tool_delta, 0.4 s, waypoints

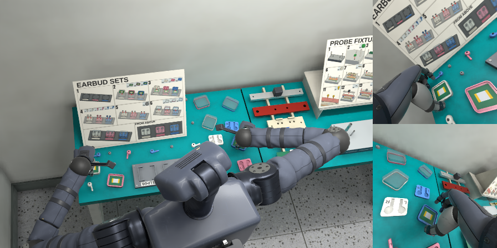R 343 1614 898, 0 100 0, 37 0 93, 44, tips 15 7 125, 15 87 126, 6 44 75, -10 40 66, -21 39 59. L -245 1617 764, 0 100 0, 8 0 -100, 43, tips 15 -7 125, 15 -87 126, 6 -43 75, -10 -40 67, -22 -39 59. Base. Camera 1659, 6 86 51, 100 -7 0

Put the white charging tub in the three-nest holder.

R499501502500500500499t500500500i500500500m500500500r500500500l500500500 L497501527500500499499t500500500i500500500m500500500r500500500l500500500 B500500500
